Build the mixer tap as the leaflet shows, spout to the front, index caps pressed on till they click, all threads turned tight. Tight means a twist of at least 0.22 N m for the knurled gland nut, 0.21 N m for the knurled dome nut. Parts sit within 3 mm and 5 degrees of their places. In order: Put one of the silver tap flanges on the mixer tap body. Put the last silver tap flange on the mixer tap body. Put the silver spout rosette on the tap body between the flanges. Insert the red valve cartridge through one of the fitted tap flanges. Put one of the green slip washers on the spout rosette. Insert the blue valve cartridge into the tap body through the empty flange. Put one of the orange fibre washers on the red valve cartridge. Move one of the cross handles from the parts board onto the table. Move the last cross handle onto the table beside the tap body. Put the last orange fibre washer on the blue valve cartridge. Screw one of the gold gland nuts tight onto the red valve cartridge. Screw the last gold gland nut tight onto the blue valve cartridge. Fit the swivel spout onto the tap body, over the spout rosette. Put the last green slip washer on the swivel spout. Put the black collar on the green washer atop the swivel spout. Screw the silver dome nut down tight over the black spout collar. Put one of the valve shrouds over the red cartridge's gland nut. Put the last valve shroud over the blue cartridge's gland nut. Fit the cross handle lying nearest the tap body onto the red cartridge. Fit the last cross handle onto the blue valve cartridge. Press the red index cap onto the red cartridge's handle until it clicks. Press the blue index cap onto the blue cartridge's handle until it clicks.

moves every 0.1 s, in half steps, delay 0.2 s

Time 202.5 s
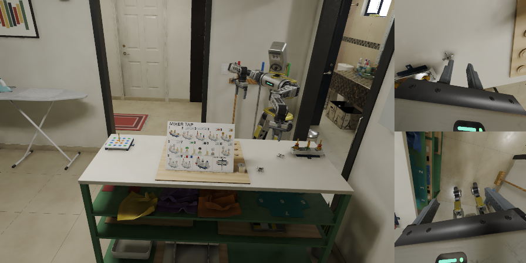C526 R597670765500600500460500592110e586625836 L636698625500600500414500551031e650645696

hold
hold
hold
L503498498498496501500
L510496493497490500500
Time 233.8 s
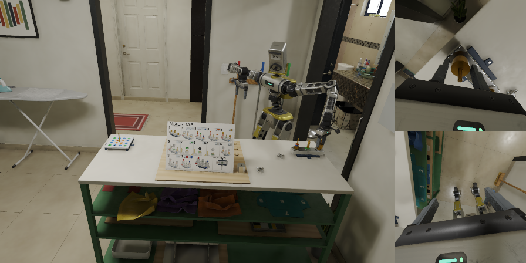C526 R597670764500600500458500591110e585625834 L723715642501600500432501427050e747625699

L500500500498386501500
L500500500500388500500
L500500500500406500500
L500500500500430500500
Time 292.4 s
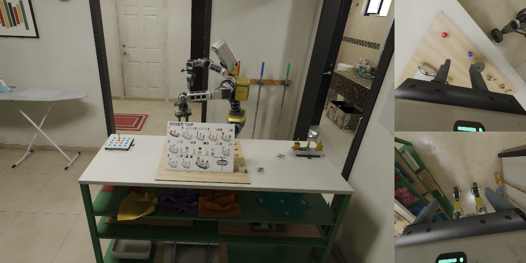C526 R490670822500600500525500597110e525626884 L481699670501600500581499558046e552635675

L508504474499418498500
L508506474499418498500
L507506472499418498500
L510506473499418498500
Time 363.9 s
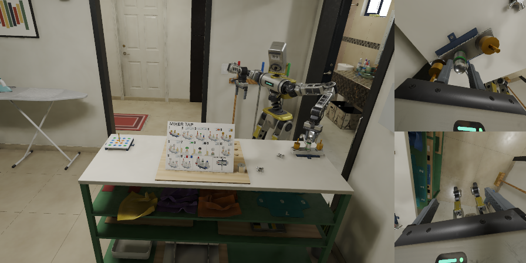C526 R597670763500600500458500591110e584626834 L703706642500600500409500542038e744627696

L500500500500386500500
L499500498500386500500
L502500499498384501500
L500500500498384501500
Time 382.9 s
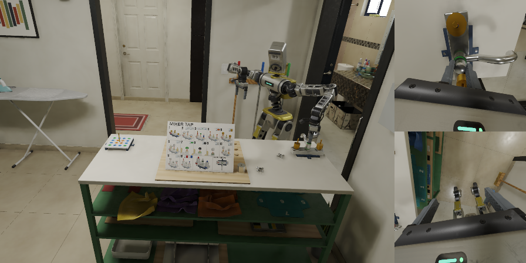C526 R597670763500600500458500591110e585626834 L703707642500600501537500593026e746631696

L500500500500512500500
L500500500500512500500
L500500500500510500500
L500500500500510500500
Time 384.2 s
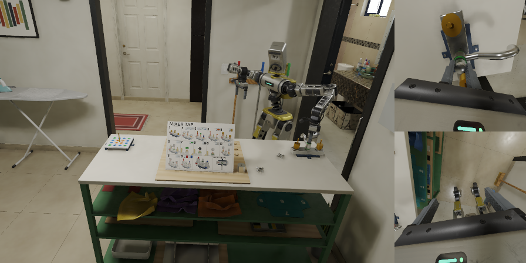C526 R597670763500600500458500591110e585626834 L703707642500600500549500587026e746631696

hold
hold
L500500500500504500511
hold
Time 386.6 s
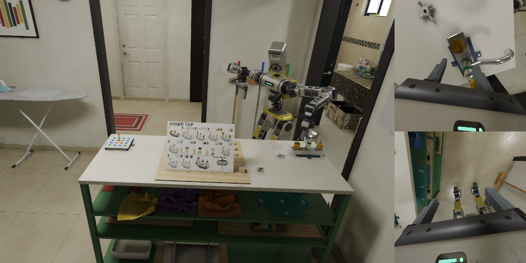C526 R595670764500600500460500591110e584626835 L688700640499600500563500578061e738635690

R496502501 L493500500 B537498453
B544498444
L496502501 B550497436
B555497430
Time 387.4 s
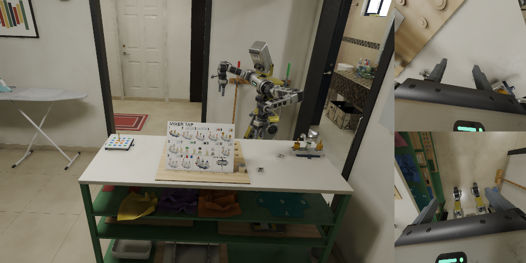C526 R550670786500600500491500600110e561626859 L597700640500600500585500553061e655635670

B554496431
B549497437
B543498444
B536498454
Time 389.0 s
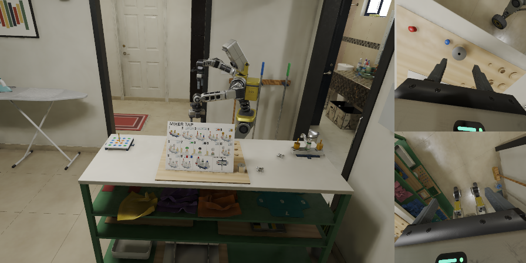C526 R513670826500600500527500596110e549626888 L505701672500600500598500519061e576635678

L496578498
L497582500
L499576498
L500560500
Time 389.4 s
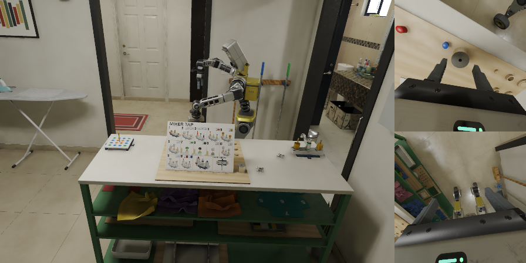C526 R513670826500600500527500596110e549626888 L504719672500600500598500519061e572638678

L500542500
L500520500
L500506500
L500500500
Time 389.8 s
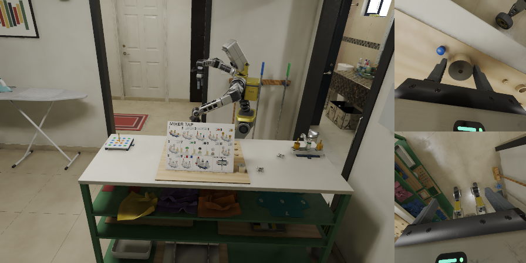C526 R513670826500600500527500596110e549626888 L504726672500600500598500519061e569641678

hold
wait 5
L502500499500500500482
hold
hold
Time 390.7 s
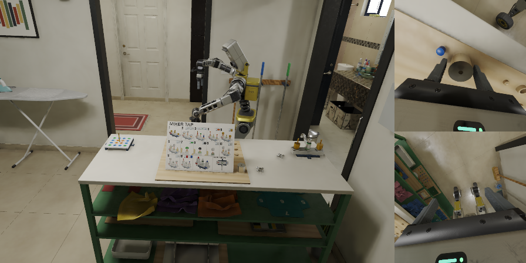C526 R513670826500600500527500596110e549626888 L504726672500600500598500519056e569641678

hold
hold
L500500500500500500492
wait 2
L501480502
L503458500
L512436489500494500500
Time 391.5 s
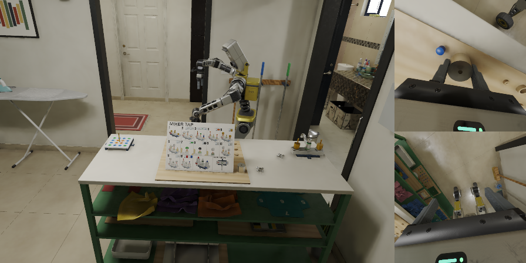C526 R513670826500600500527500596110e549626888 L504726672500600500598500519049e570640678

L527422475500488500500
L544418462500480500500
L557422453500474500500
L559430452500474500500
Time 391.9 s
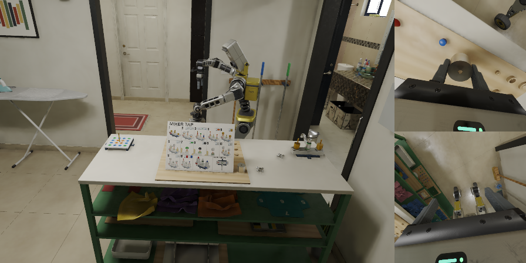C526 R513670826500600500527500596110e549626888 L510709667500600499596500528049e578633678

L552442457500478500500
L538456467500484500500
L525470477502488499500
L512486489
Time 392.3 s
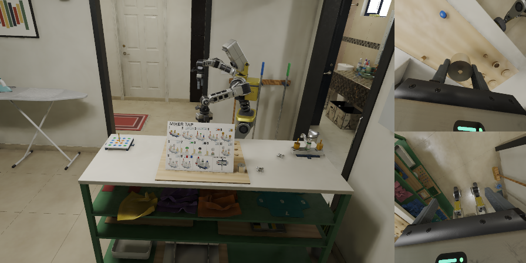C526 R513670826500600500527500596110e549626888 L520697658499600499591501542049e588626680

L505496496
hold
hold
B499500501
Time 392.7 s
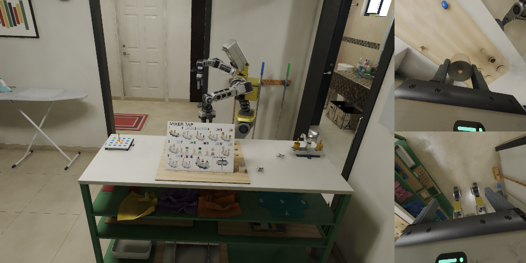C526 R513670826500600500527500596110e549626888 L523695656500600500589500546049e589625680

B495500507
B486500517
B476499530
R505498496 L505498496 B466499542
L505498496 B458498552
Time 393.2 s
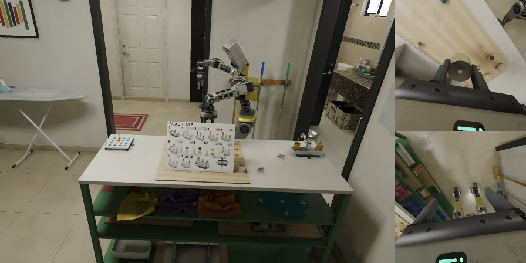C526 R515670822500600500524500597110e550626884 L531695652500600500587500549049e600625678

B452497560
R502498499 B447497567
L503498500 B442496573
B440496576
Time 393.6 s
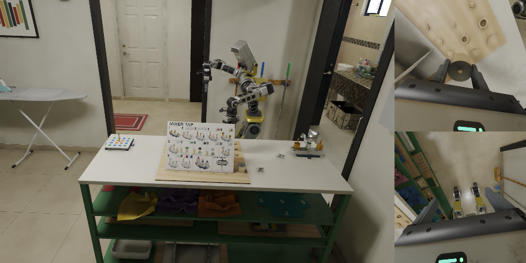C526 R532670802500600500507500600110e557626867 L576695637500600500578500562049e643625675

B440496576
B441496574
L500500503499500498500 B444496571
B449496565
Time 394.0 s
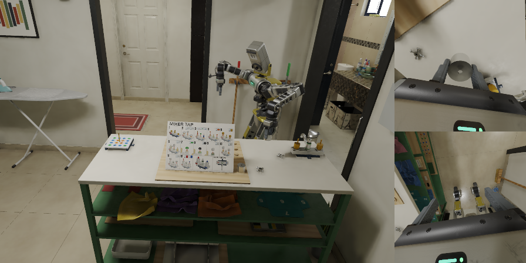C526 R564670778500600500482500598110e569626849 L649695630500600500560500580049e697625681

L498498501 B454497558
B461498549
L497500500 B470499538
B480500526
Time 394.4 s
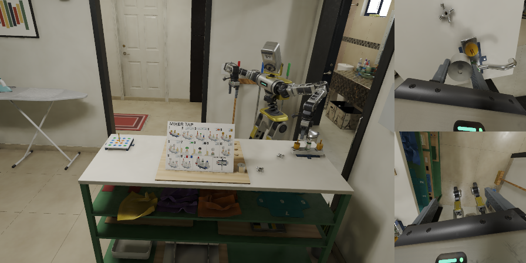C526 R589670766500600500464500593110e581626837 L699694636500600500544500590049e738625695

R496502501 L493500500 B490500514
R496502501 L492500499
hold
hold
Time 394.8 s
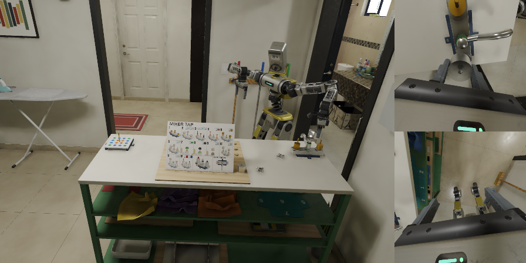C526 R597670764500600500459500591110e585626834 L713695639500600500539500592049e748625700

hold
R501500502
hold
hold
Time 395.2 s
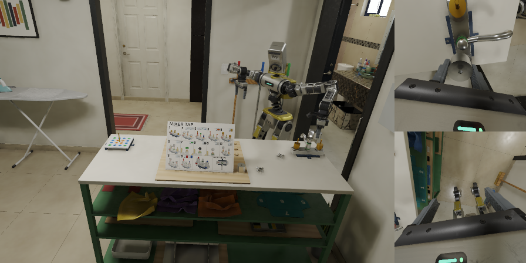C526 R596670764500600500459500591110e585626835 L712695639500600500539500592049e748625700

hold
L508502504
L515504507
L516504508
L513504508
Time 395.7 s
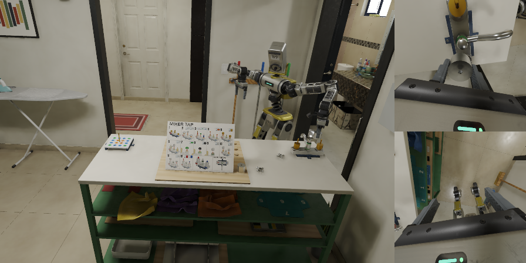C526 R596670764500600500459500591110e585626835 L713695640500600500539500592049e749625701

L508502504
hold
hold
hold
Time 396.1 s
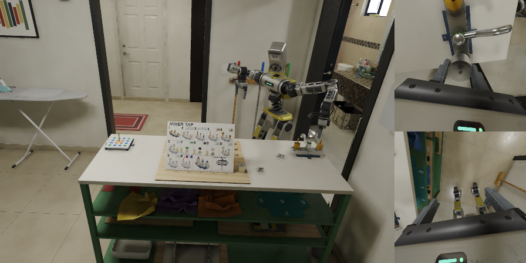C526 R596670764500600500459500591110e585626835 L716696641500600500539500592049e750624702

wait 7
L518504501
L535510504
L536522506
L525536504
L511544502
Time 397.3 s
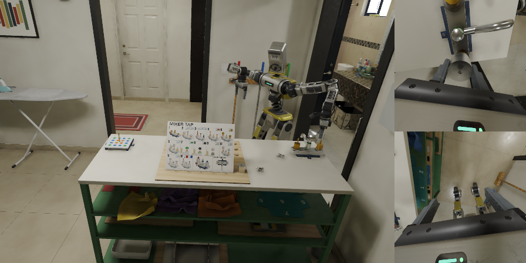C526 R596670764500600500459500591110e585626835 L721698641500600500539500592049e751624704

L503544500
L500534500
L500520500
L500510500
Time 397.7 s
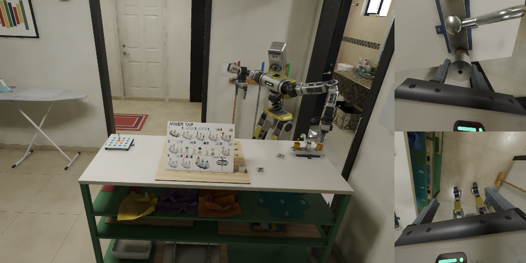C526 R596670764500600500459500591110e585626835 L723707642500600500539500592049e751626703

hold
hold
hold
L500516500
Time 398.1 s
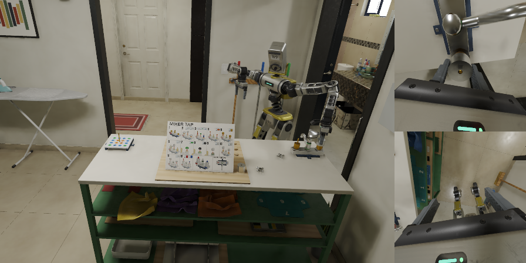C526 R596670764500600500459500591110e585626835 L723709642500600500539500592049e751627702

L500534500
L500540500
L500534500
L500520500
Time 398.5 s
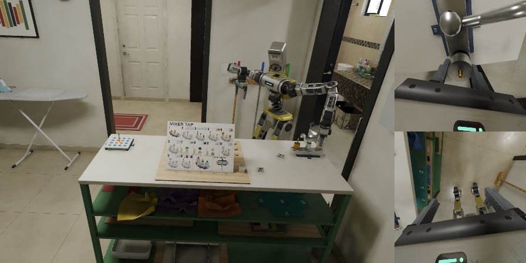C526 R596670764500600500459500591110e585626835 L723716642500600500540500592049e750629701

hold
hold
L500500500500500500510
L500500500500500500509
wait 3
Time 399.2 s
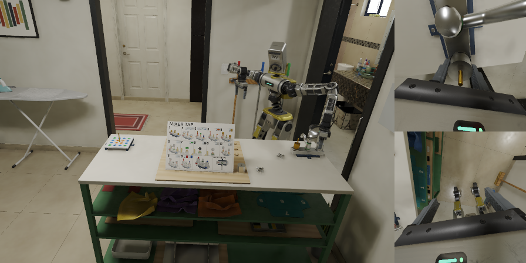C526 R596670764500600500459500591110e585626835 L723717642500600500539500592049e750629700

hold
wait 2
L500478500500500500503
L499452498
L494426492
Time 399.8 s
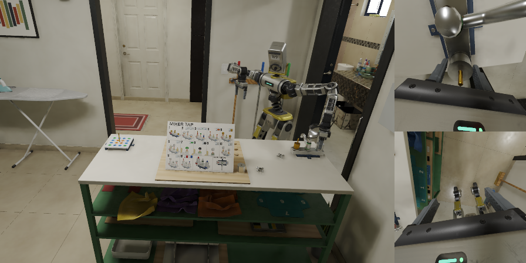C526 R596670764500600500459500591110e585626835 L723716642500600500540500592061e750629701

L483414480501498502500
L459436448503488508500
L436470420504478512500
L429498410505476514500
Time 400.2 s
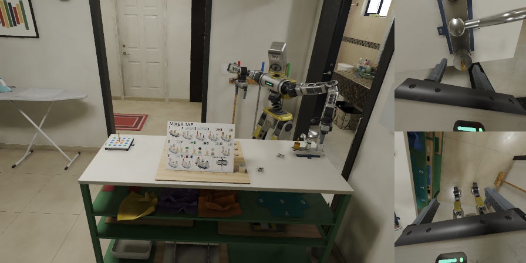C526 R596670764500600500459500591110e585626835 L718699636498600500536501593061e749628700

L436514420505478514500
L459528451503482510500
L482536479500488507500
L495524494
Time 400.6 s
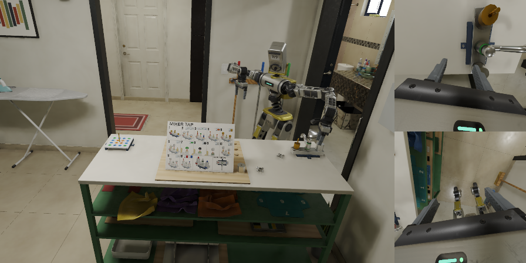C526 R596670764500600500459500591110e585626835 L705702620488599503520499598061e735640687

hold
hold
hold
hold
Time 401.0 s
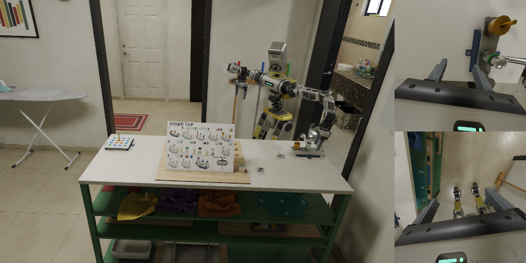C526 R596670764500600500459500591110e585626835 L705705619487599502518500598061e735641686

B505500499
B513500498
B523500496
B532500494
B540500493
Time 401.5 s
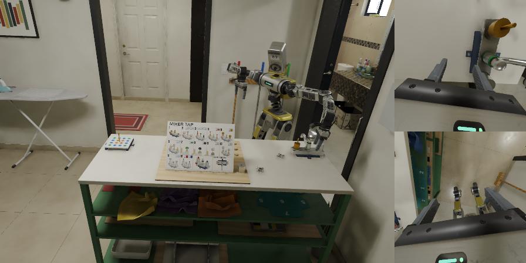C526 R593670763500600500460500592110e580626833 L701704618486599502519500598061e729641684

B547500492
B554499491
B559499490
B563499489
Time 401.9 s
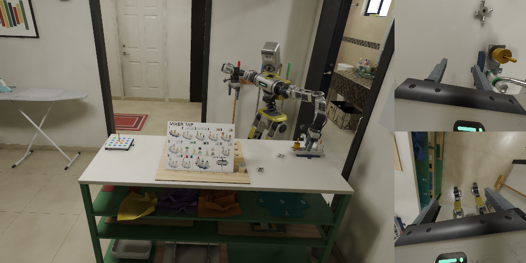C526 R575670758500600500462500592110e563626828 L680705610487599503521500598061e708641675

B566500489
B568500489
B569499488
B568499488
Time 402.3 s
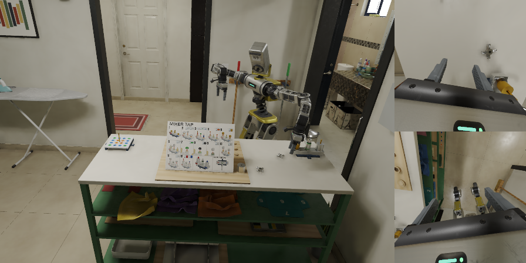C526 R544670749500600500465500594110e537626821 L643705598487599503525500597061e677641663

B566499489
B563499489
B558499490
B552500491
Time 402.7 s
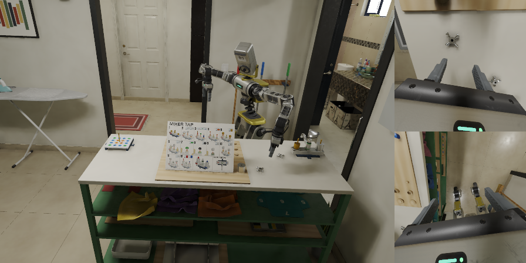C526 R515670743500600500469500595110e510626815 L609705588487599504528500596061e645641652

B545500492
B538500493
B530500495
B522500497
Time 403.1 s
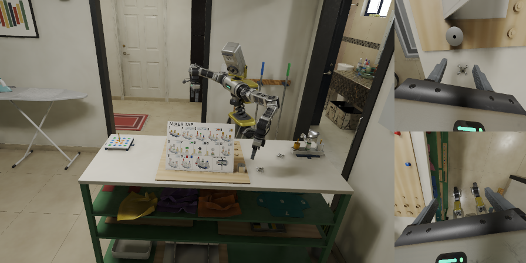C526 R494670739500600500471500596110e492626811 L584705582487599504530500595061e622641645

B512500498
hold
hold
hold
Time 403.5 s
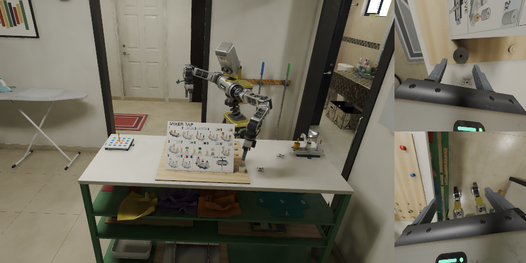C526 R488670738500600500472500596110e486626810 L577705580487599504531500595061e615641643

hold
hold
hold
hold
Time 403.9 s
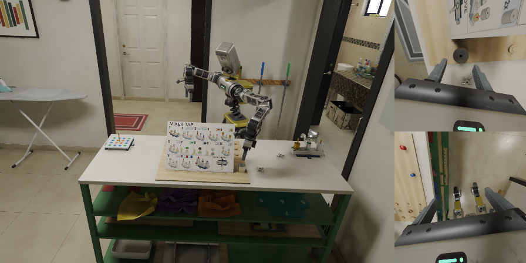C526 R488670738500600500472500596110e487626810 L577705581487599504531500595061e616641643

L497514502
L491532504
L489550505
L491562504
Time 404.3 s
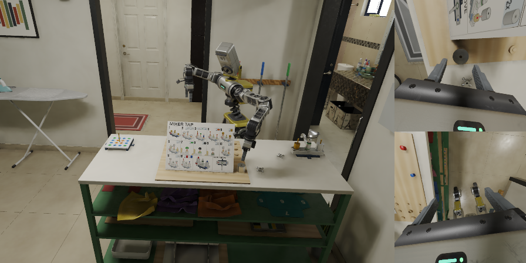C526 R488670738500600500472500596110e486626810 L576709581487599504531500595061e615641643

L494566502
L498562501
L502548499
L500534500
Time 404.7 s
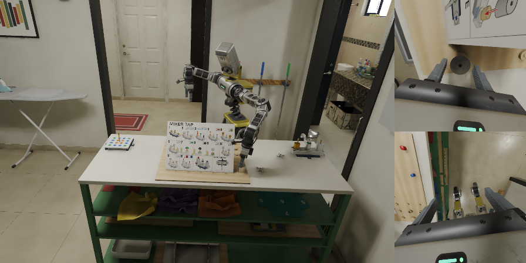C526 R488670738500600500472500596110e486626810 L575723582487599504531500595061e612645641

L500516500
hold
hold
hold
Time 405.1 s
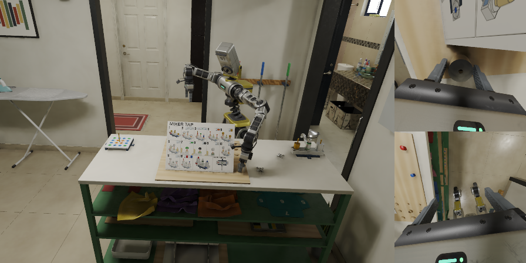C526 R488670738500600500472500596110e486626810 L575726582487599504531500595061e611646641

L500500500
hold
hold
hold
L500500500500500500482
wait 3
L501500502500500500491
hold
hold
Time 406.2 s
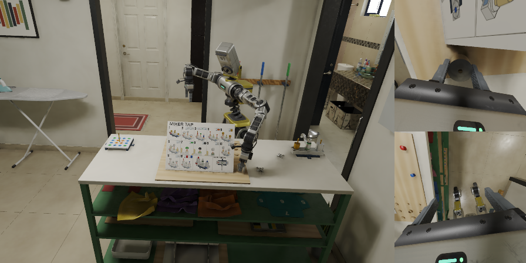C526 R488670738500600500472500596110e486626810 L575726582487599504531500595050e611646641

hold
L500482500
L501462502
L502438509
L502422523
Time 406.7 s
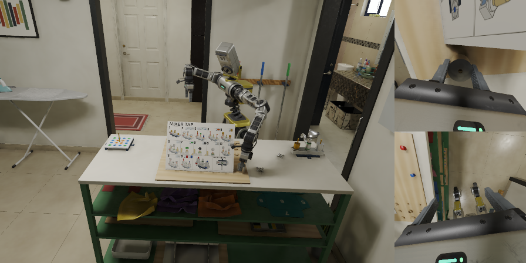C526 R488670738500600500472500596110e486626810 L575722582487599504531500595050e612644641

L504414542
L506414555
L506422555
L503434552
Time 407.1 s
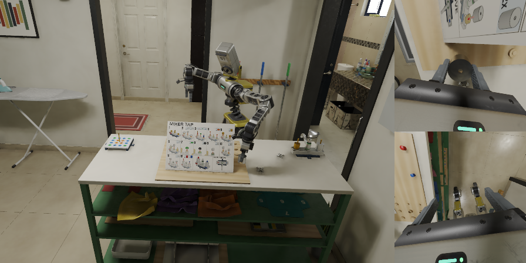C526 R488670738500600500472500596110e486626810 L576707589487599504531501595050e622634647

L501450539
L502466526
L501484512
hold
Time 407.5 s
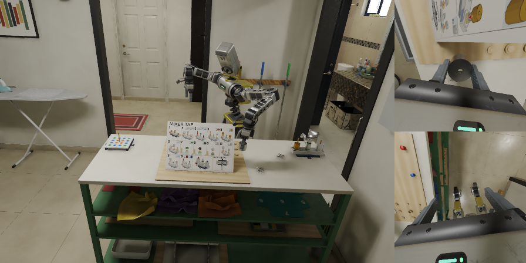C526 R488670738500600500472500596110e486626810 L577694598487599504531501595050e628627653

hold
L500500500
hold
B497500500
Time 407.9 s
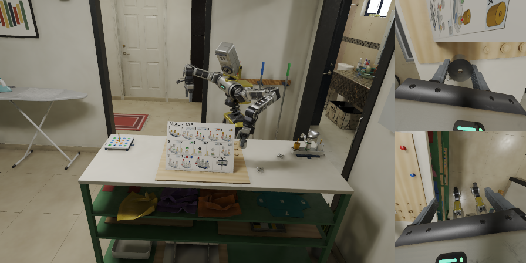C526 R488670738500600500472500596110e486626810 L577692599487599504531500595050e629627653

B491500502
B482500504
B473500506
B463500508
B455499510
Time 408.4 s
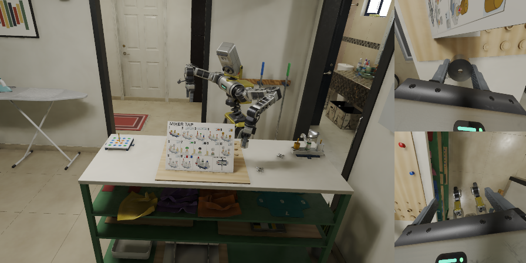C526 R495670739500600500471500596110e493626811 L585693601487599504530500595050e637627655

B448499511
B443499512
B438500513
B435500514
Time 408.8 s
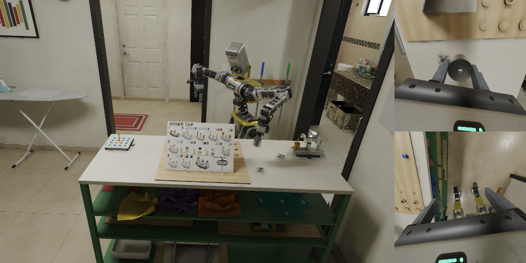C526 R517670743500600500468500595110e512626814 L612692608487599504527500596050e661627664

B433499515
B432499515
B432499514
B434499514
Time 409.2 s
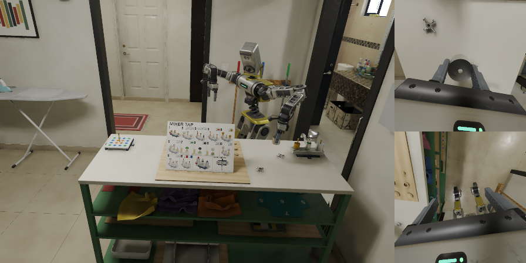C526 R547670749500600500463500593110e538626820 L647692618487599503522500597050e694627676

B437499514
B442499513
B447499511
B454500510
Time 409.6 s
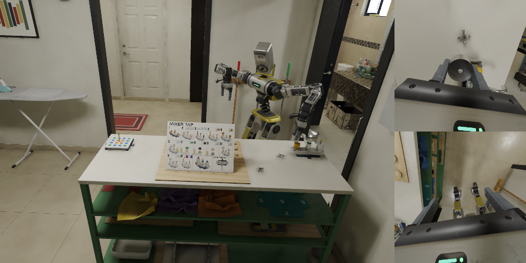C526 R574670756500600500460500591110e563626826 L680692630486599502518500598050e724627689

B462500508
B471500506
B479500504
B489500503
